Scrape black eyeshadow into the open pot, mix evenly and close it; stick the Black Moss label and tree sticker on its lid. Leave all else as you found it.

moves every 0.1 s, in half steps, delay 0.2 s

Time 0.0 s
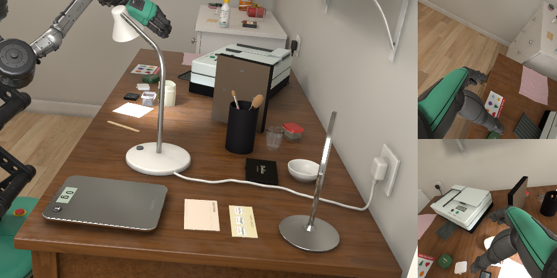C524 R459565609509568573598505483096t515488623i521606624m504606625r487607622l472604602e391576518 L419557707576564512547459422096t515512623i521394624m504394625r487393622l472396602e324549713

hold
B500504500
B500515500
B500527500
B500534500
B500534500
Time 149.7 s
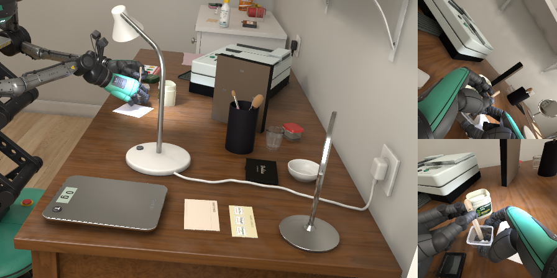C524 R450625613523571567595498470032t515521624i524568626m507569625r490543556l478542551e360596523 L452604617551504414414501449000t515458624i524446625m506447625r489457556l478458551e328603679

hold
hold
hold
Lt500483493i498509496
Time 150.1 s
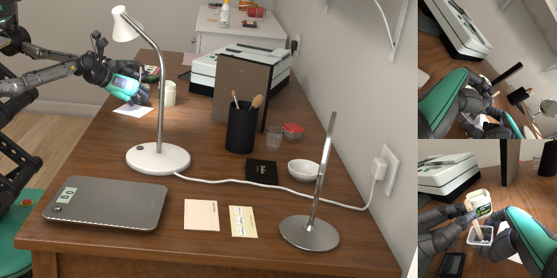C524 R450625613523571567595498470032t515521624i524568626m507569625r490543556l478542551e360596523 L452604617551504414414501449000t515458624i524446625m506447625r489457556l478458551e328603679

Ri499490497m499492498
hold
hold
hold
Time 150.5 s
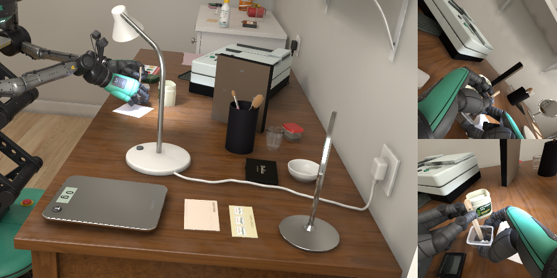C524 R450625613523571567595498470032t515521624i524568625m506569625r490543556l478542551e360596523 L452604617551504414414501449000t515458624i524446625m506447625r489457556l478458551e328603679

hold
hold
hold
L498502499
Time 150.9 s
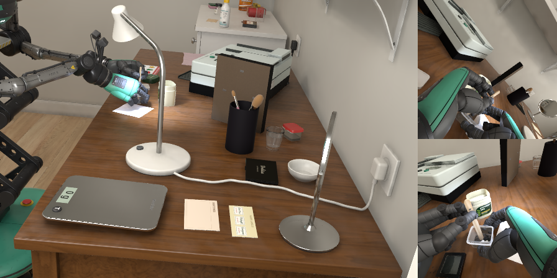C524 R450625613523571567595498470032t515521624i524568625m506569625r490543556l478542551e360596523 L452604617551504414414501449000t515458624i524446625m506447625r489457556l478458551e328603679

L496498495498500503500
L492496493494500506500
L492498493489500507500
L495498493486498508500
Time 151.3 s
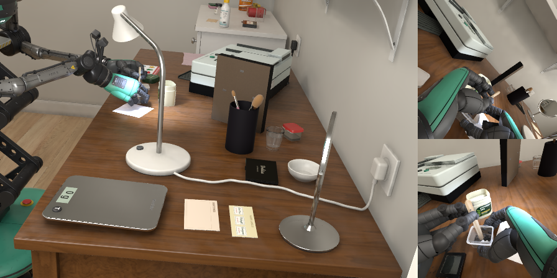C524 R450625613523571567595498470032t515521624i524568625m506569625r490543556l478542551e360596523 L451604616551504414414499449000t514458624i524446625m506446625r489457556l478458551e328603679

L497498498496500507500
L498496503509500505500
L501498505510500499500
L503500502503500490500
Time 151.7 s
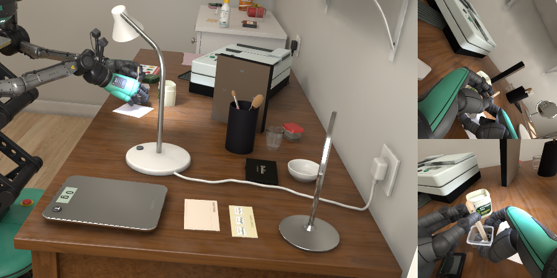C524 R450625613523571567595498470032t515521624i524568625m506569625r490543556l478542551e360596523 L450603616551503414414492449000t514458624i524446625m506446625r489457556l478458551e327602679

L502502497494500494500
L499502495489500503500
L497498498496500507500
L497496505508500507500
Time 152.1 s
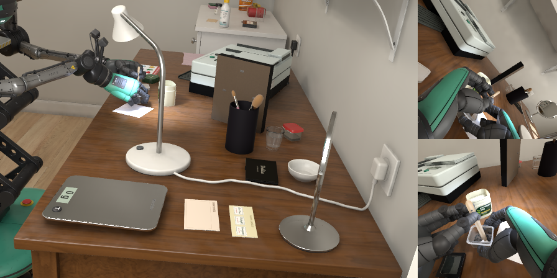C524 R450625613523571567595498470032t515521624i524568625m506569625r490543556l478542551e360596523 L450603616551501414414495449000t514458624i524446625m506446625r489457556l478458551e327603678

L501498505510500499500
L503500502504500489500
Rt501521495m500490496 L506502497495500485500
L506504494489500487500
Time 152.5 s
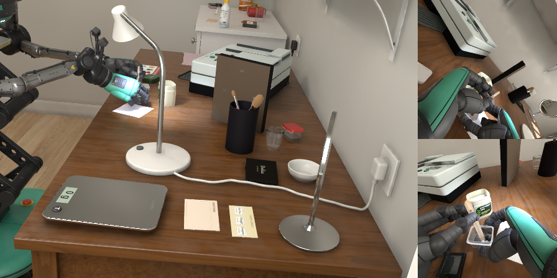C524 R450625613523571567595498470032t515521624i524568625m506569625r490543556l478542551e360596523 L450603616551504414414496449000t514458624i524446625m506446625r489457556l478458551e328602680

L503504495492500491500
L501502498495500497500
L497498501500500507500
L494496503505500512500
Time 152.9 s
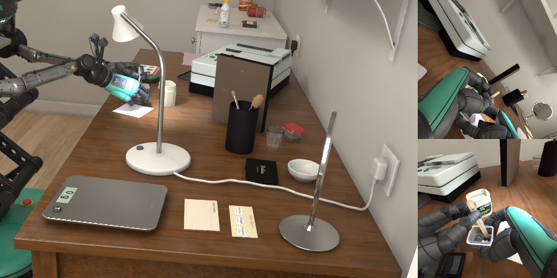C524 R450625613523571567595498470032t515521624i524567625m507568625r490543556l478542551e360596523 L451604615551496414414500449000t514458624i524446625m506446625r489457556l478458551e327604673

L496498502506500506500
L502500501504500498500
L506500501502500489500
L507502500500500484500
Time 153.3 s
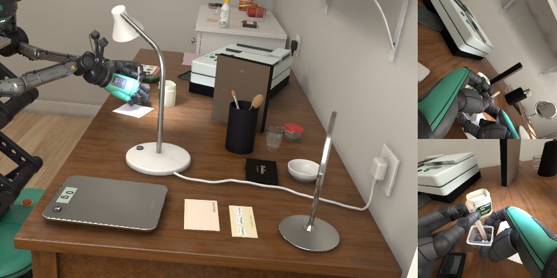C524 R450625613523571567595498470032t515521624i524567625m507568625r490543556l478542551e360596523 L451603616551500414414497449000t514458624i524446625m506446625r489457556l478458551e327603677

L503500499500500496500
L496498500501500510500
L493496500501500514500
L493498500499500513500
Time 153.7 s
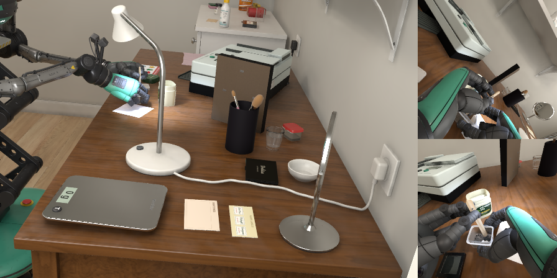C524 R450625613523571567595498470032t515521624i524567625m507568625r490543556l478542551e360596523 L452603616551498414414502449000t514458624i524446625m506446625r489457556l478458551e327604674

L494500499496500511500
L497500498493500508500
L497498501502500504500
L499498506511500502500e510494527
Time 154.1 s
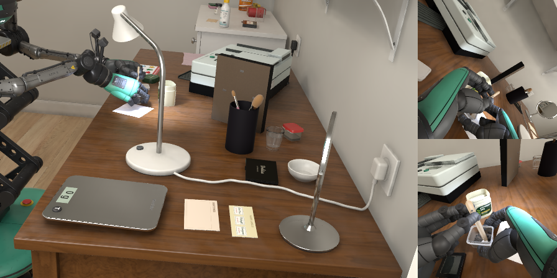C524 R450625613523571567595498470032t515521624i524567625m507568625r490543556l478542551e360596523 L450603616551501414414494449000t514458624i524446625m506446625r489457556l478458551e327603678

L502498504507500495500
L504500500501500491500
L504500500503500490500
L503500502507500492500
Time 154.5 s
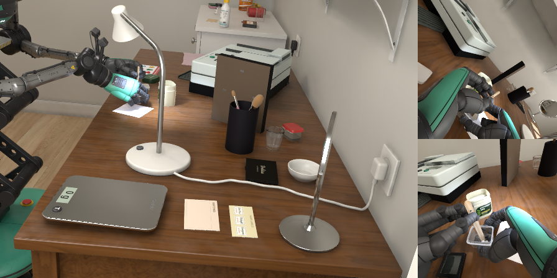C524 R450625613523571567595498470032t515521624i524567625m507568625r490543556l478542551e360596523 L450603616551504414414495449000t514458624i524447625m506446625r489457556l478458551e328602681

L502498504505500496500
hold
L500498500
Lt502483493i498508497m500509495
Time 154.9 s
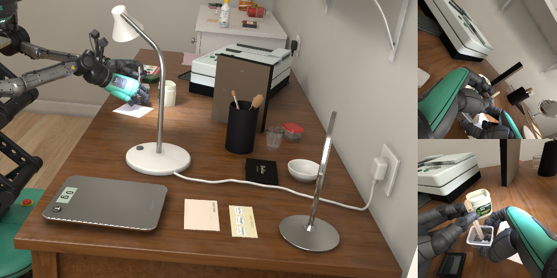C524 R450625613523571567595498470032t515521624i524567625m507568625r490543556l478542551e360596523 L451603617551504414414501449000t514458624i524447625m506446625r489457556l478458551e328603679

hold
L500500500
hold
hold
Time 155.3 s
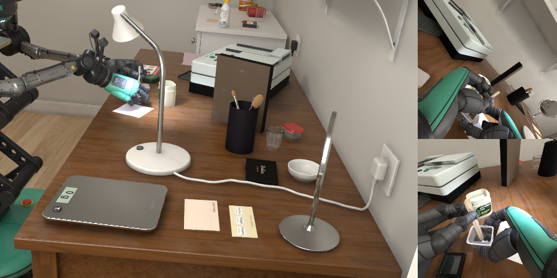C524 R450625613523571567595498470032t515521624i524567625m507568625r490543556l478542551e360596523 L451603616551504414414501449000t515458624i523446625m506447625r489457556l478458551e328603679

hold
hold
hold
hold
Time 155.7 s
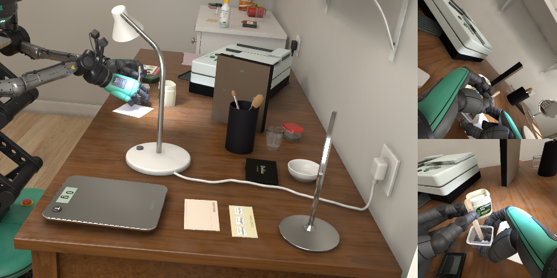C524 R450625613523571567595498470032t515521624i524567625m507568625r490543556l478542551e360596523 L451603616551504414414501449000t515458624i523446625m507447625r489457556l478458551e328603679

hold
hold
hold
hold
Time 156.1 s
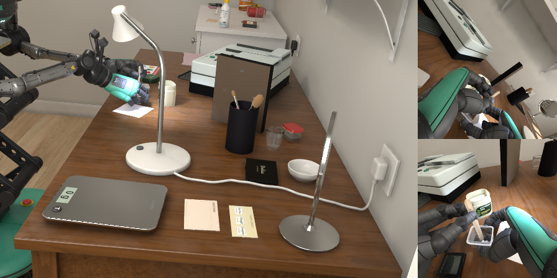C524 R450625613523571567595498470032t515521624i524567625m507568625r490543556l478542551e360596523 L451603616551504414414501449000t515458624i523446625m507447625r489457556l478458551e328603679

hold
hold
hold
hold
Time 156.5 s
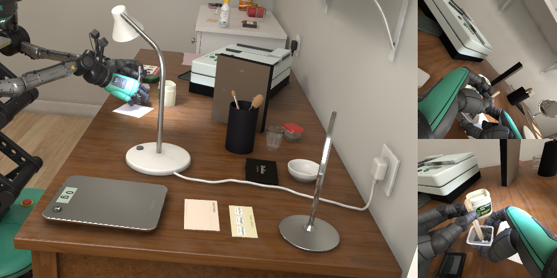C524 R450625613523571567595498470032t515521624i524567625m507568625r490543556l478542551e360596523 L451603616551504414414501449000t515458624i523446625m507447625r489457556l478458551e328603679

hold
hold
hold
hold
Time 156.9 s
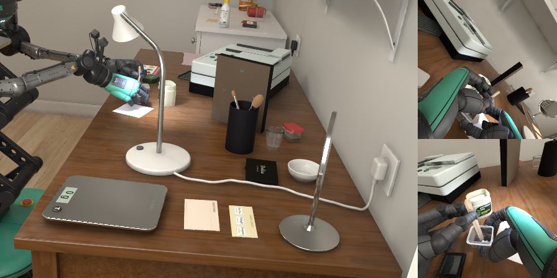C524 R450625613523571567595498470032t515521624i524567625m507568625r490543556l478542551e360596523 L451603616551504414414501449000t515458624i523446625m507447625r489457556l478458551e328603679

hold
hold
hold
hold
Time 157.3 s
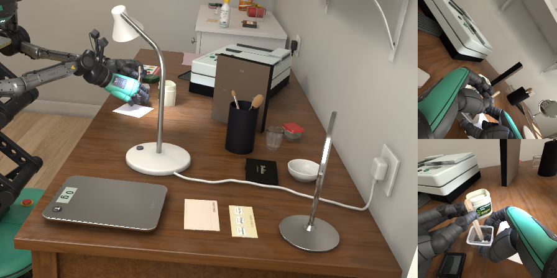C524 R450625613523571567595498470032t515521624i524567625m507568625r490543556l478542551e360596523 L451603616551504414414501449000t515458624i523446625m507447625r489457556l478458551e328603679

hold
hold
hold
hold
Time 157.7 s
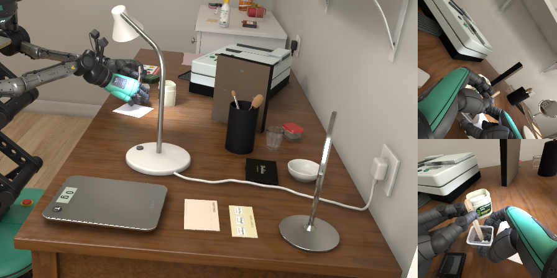C524 R450625613523571567595498470032t515521624i524567625m507568625r490543556l478542551e360596523 L451603616551504414414501449000t515458624i523446625m507447625r489457556l478458551e328603679

hold
hold
hold
hold
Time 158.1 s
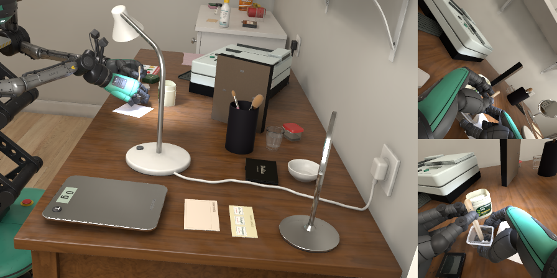C524 R450625613523571567595498470032t515521624i524567625m507568625r490543556l478542551e360596523 L451603616551504414414501449000t515458624i523446625m507447625r489457556l478458551e328603679

hold
hold
hold
hold
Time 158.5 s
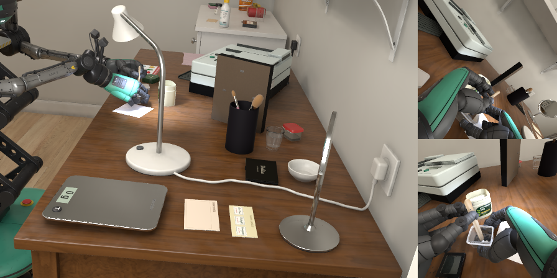C524 R450625613523571567595498470032t515521624i524567625m507568625r490543556l478542551e360596523 L451603616551504414414501449000t515458624i523446625m507447625r489457556l478458551e328603679

hold
hold
hold
hold
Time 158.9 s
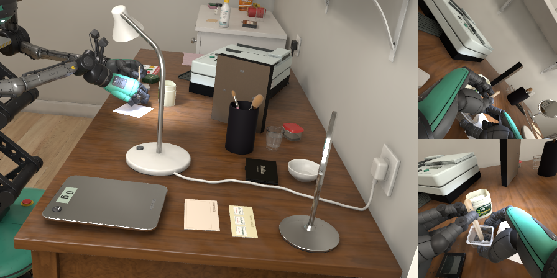C524 R450625613523571567595498470032t515521624i524567625m507568625r490543556l478542551e360596523 L451603616551504414414501449000t515458624i523446625m507447625r489457556l478458551e328603679

hold
hold
hold
hold
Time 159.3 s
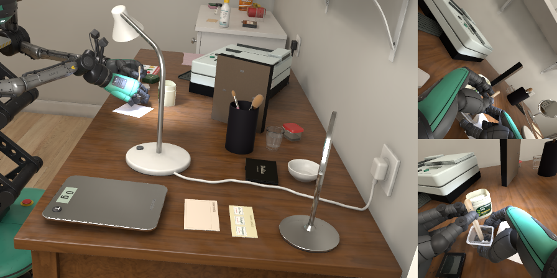C524 R450625613523571567595498470032t515521624i524567625m507568625r490543556l478542551e360596523 L451603616551504414414501449000t515458624i523446625m507447625r489457556l478458551e328603679

hold
hold
hold
hold
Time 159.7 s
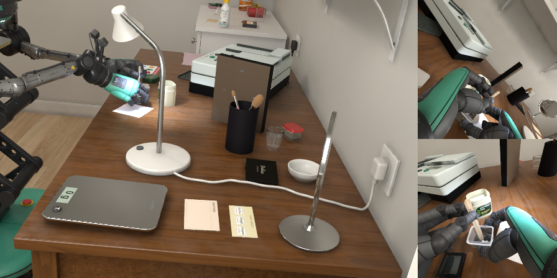C524 R450625613523571567595498470032t515521624i524567625m507568625r490543556l478542551e360596523 L451603616551504414414501449000t515458624i523446625m507447625r489457556l478458551e328603679

hold
hold
hold
hold
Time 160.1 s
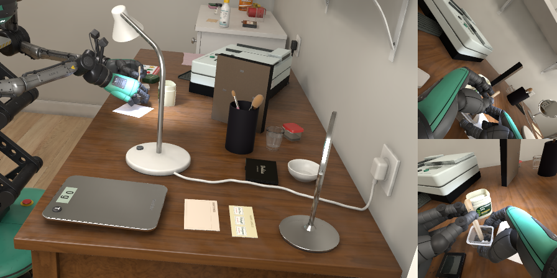C524 R450625613523571567595498470032t515521624i524567625m507568625r490543556l478542551e360596523 L451603616551504414414501449000t515458624i523446625m507447625r489457556l478458551e328603679

Lt503482493
hold
hold
hold
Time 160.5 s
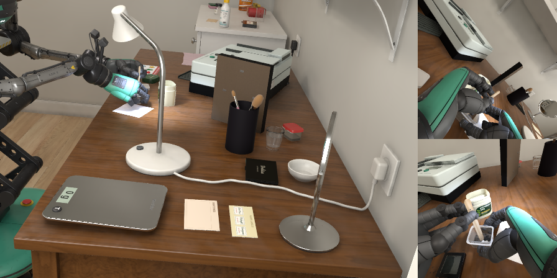C524 R450625613523571567595498470032t515521624i524567625m507568625r490543556l478542551e360596523 L451603616551504414414501449000t515458624i523446625m507447625r489457556l478458551e328603679

hold
hold
hold
hold
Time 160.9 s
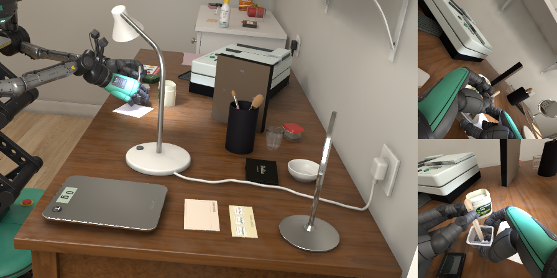C524 R450625613523571567595498470032t515521624i524567625m507568625r490543556l478542551e360596523 L451603616551504414414501449000t515458624i523446625m507447625r489457556l478458551e328603679

hold
L500502496495500497500
L500506493489500496500
L500506493488500497500
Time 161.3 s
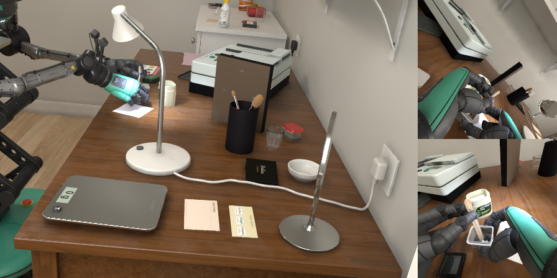C524 R450625613523571567595498470032t515521624i524567625m507568625r490543556l478542551e360596523 L451603616551504414414501449000t515458624i523446625m507447625r489457556l478458551e328603679

L499502495489500503500
L496500500497500510500
L494498503505502512500
L495496504510502506500
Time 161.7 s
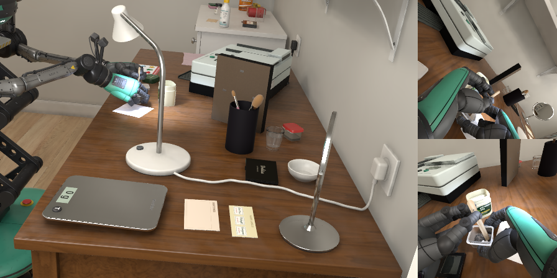C524 R450625613523571567595498470032t515521624i524567625m507568625r490543556l478542551e360596523 L451604615551497414414497449000t515458624i523446625m507447625r489457556l478458551e326603674

L500496507513500501500
L504498505508500493500
L505502499501500487500
L506504497494500487500
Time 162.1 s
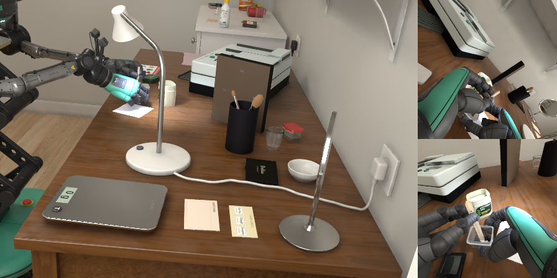C524 R450625613523571567595498470032t515521624i524567625m507568625r490543556l478542551e360596523 L450604616551505414414497449000t515458624i523446625m507447625r489457556l478458551e328602680

L505502496490500490500
L500502496490500497500
L498500496493500505500
L494498499498500511500
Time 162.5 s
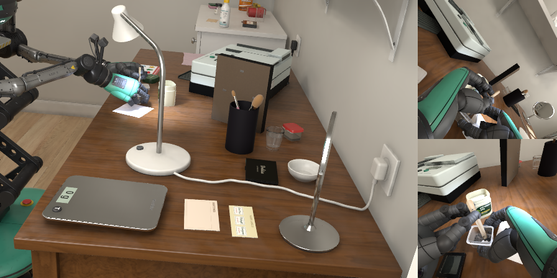C524 R450625613523571567595498470032t515521624i524567625m507568625r490543556l478542551e360596523 L451604615551497414414503449000t515458624i523446625m507447625r489457556l478458551e327604674

L492496502504500514500
L495498504509500512500
L497496505512500507500t501482493i499507497
L500496507516500500500
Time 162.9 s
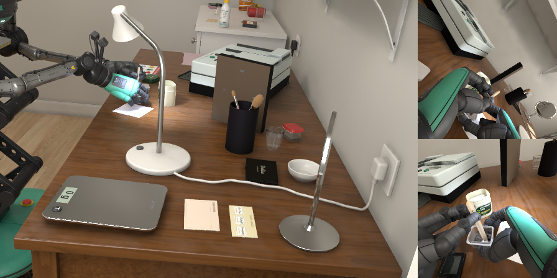C524 R450625613523571567595498470032t515521624i524567625m507568625r490543556l478542551e360596523 L450604615551501414414496449000t515458624i523446625m507447625r489457556l478458551e327603677

L503498506516502496500
L506498506513502489500
L507500504508500486500
L503502499499500490500
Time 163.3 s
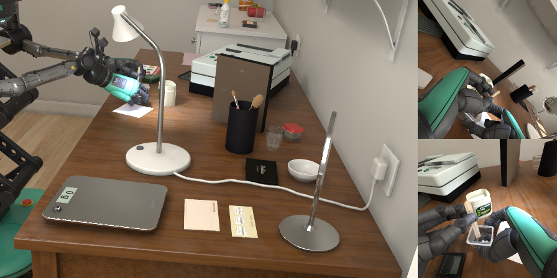C524 R450625613523571567595498470032t515521624i524567625m507568625r490543556l478542551e360596523 L450604617551510414414502449000t515458624i524446625m507447625r489457556l478458551e329602682

L500502496490500494500
hold
hold
hold
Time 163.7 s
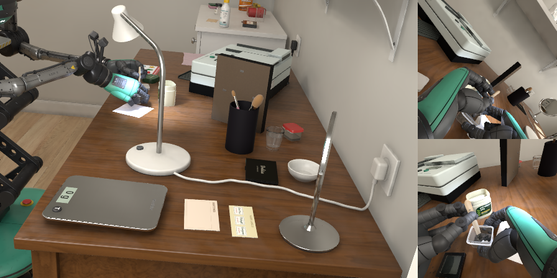C524 R450625613523571567595498470032t515521624i524567625m507568625r490543556l478542551e360596523 L451604617551505414414507449000t515458624i524446625m507447625r489457556l478458551e327603678

hold
hold
hold
hold
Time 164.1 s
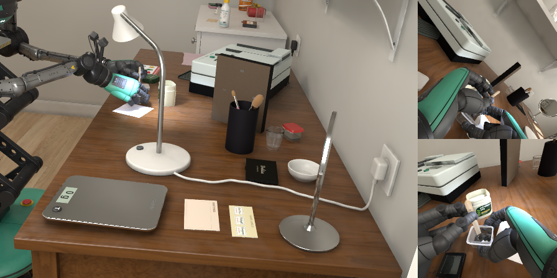C524 R450625613523571567595498470032t515521624i524567625m507568625r490543556l478542551e360596523 L451604617551504414414507449000t515458624i524446625m507447625r489457556l478458551e327603677

hold
hold
hold
hold
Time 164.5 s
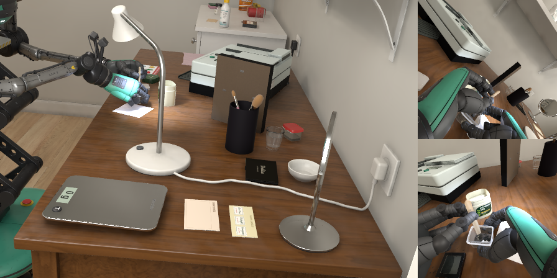C524 R450625613523571567595498470032t515521624i524567625m507568625r490543556l478542551e360596523 L451604617551504414414507449000t515458624i524446625m507447625r489457556l478458551e327603677

hold
hold
hold
hold
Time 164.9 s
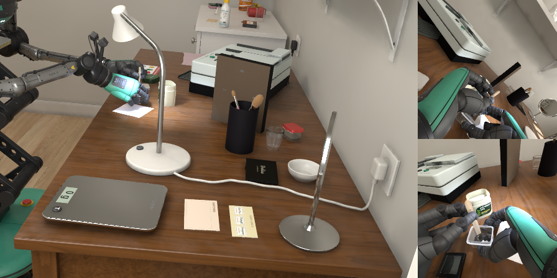C524 R450625613523571567595498470032t515521624i524567625m507568625r490543556l478542551e360596523 L451604617551504414414507449000t515458624i524446625m507447625r489457556l478458551e327603677

hold
hold
hold
L499502497490500501500
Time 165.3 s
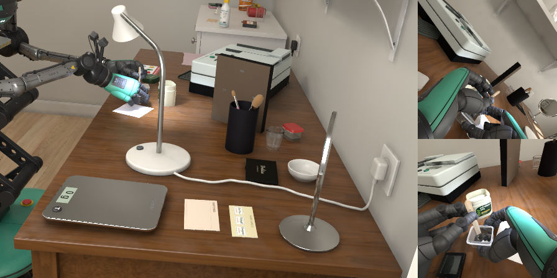C524 R450625613523571567595498470032t515521624i524567625m507568625r490543556l478542551e360596523 L451604617551504414414507449000t515458624i524446625m507447625r489457556l478458551e327603677

L499504495482500503500
L500506493480500502500
L500504493484500504500
L496502495492500509500
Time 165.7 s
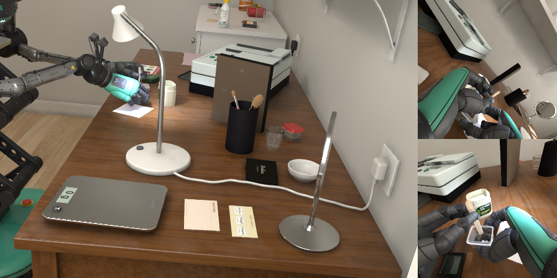C524 R450625613523571567595498470032t515521624i524567625m507568625r490543556l478542551e360596523 L451604616551498414414501449000t515458624i524446625m507446625r489457556l478458551e327603675

L491500499501500514500
L494498503508502514500
L497498505511502509500
L501498505512500500500
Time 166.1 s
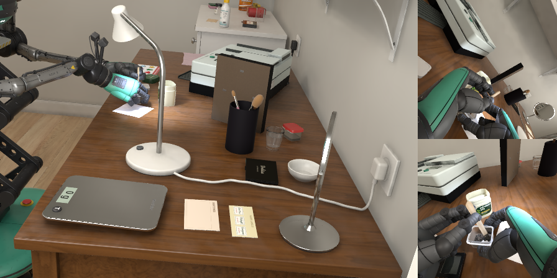C524 R450625613523571567595498470032t515521624i524567625m507568625r490543556l478542551e360596523 L450604615551498414414493449000t515458624i524446625m507446625r489457556l478458551e326603675

L502498504507500492500
L503500499498500492500
L501504494489500496500
L503504495489500496500
